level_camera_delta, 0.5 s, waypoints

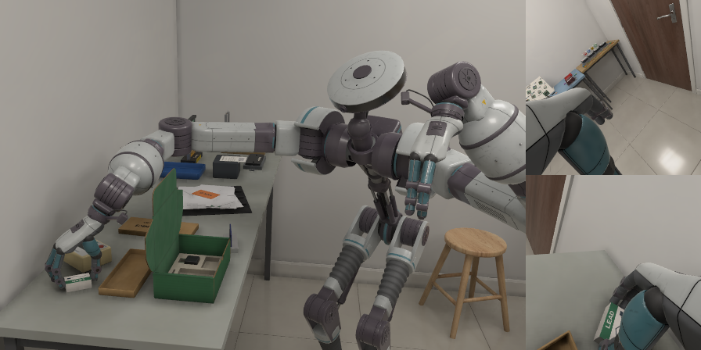R -480 733 1283, 0 100 0, -90 0 -44, 62, tips 21 17 153, 30 99 155, 6 99 154. L 340 386 1041, 0 100 -1, 44 1 90, 119, tips 22 14 152, 30 -130 154, 6 -130 154. Base. Camera 764, 1 32 95, 100 -3 0

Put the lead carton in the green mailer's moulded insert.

R501447500500499501485t500507499i500496499m500497499 B500500500
